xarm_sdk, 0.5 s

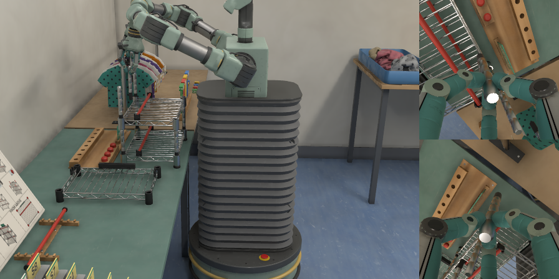R 553 -219 374, 20 1 -98, -98 -7 -20, 10, tips 0 -13 145, 11 6 145, -11 6 145. L 516 28 357, 19 2 -98, 98 7 19, 10, tips 0 13 145, 11 -7 145, -11 -6 145. Base. Camera 84 2161 850, 4 -94 -35, -100 -4 0
right.set_servo_cartesian([553.3, -218.9, 373.7, -168.6, -0.4, -85.9])
right.set_gripper_position(58)
right.move_thumb(0.0, -13.1, 144.9)
right.move_index(11.2, 6.2, 145.1)
right.move_middle(-11.2, 6.0, 145.0)
left.set_servo_cartesian([516.0, 28.1, 356.9, 169.0, -0.1, 94.2])
left.set_gripper_position(58)
left.move_thumb(0.0, 12.6, 145.3)
left.move_index(11.2, -6.7, 144.8)
left.move_middle(-11.2, -6.3, 144.9)
base.move(0.0, 0.0, 0.0)

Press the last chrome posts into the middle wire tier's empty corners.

right.set_servo_cartesian([447.0, -280.9, 400.7, -170.2, -0.1, -83.3])
right.set_gripper_position(52)
right.move_thumb(0.0, 5.1, 134.2)
right.move_index(-13.5, -7.7, 126.4)
right.move_middle(13.5, -7.8, 126.3)
left.set_servo_cartesian([413.5, -0.2, 399.2, 170.3, -0.3, 96.4])
left.set_gripper_position(56)
left.move_thumb(0.0, -7.0, 133.7)
left.move_index(-13.6, 7.7, 126.5)
left.move_middle(13.5, 7.8, 126.5)
base.move(0.0, -0.1, 0.0)
